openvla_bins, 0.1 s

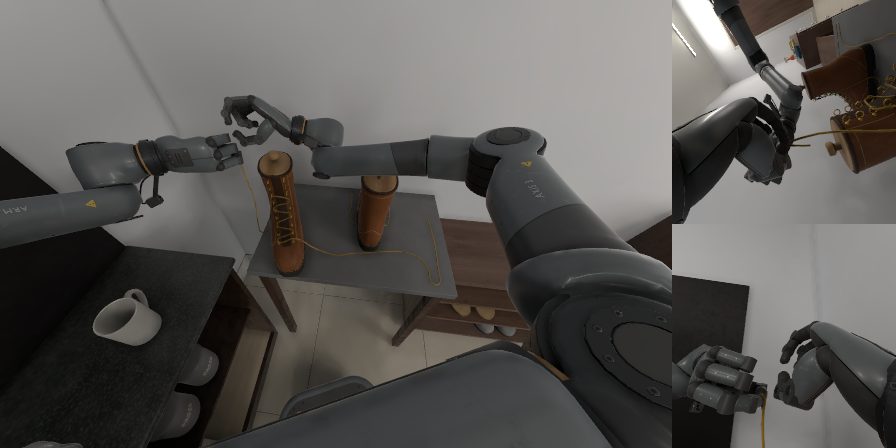R -235 -210 497, -91 42 5, -41 -85 -34, 3, tips 17 32 108, 25 60 109, 6 44 75, -13 40 66. L -228 -168 505, 39 -52 76, -92 -17 35, 0, tips 17 -40 108, 24 -50 109, 6 -45 65, -13 -42 58. Base. Camera 630, 0 -65 -76

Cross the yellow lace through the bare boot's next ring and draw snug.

133 128 127 134 131 127 9 128 128 128 128 128 128 128 128 128 128 128 128 128 129 129 126 137 122 0 128 128 128 128 128 128 128 128 128 128 128 128 128 128 128
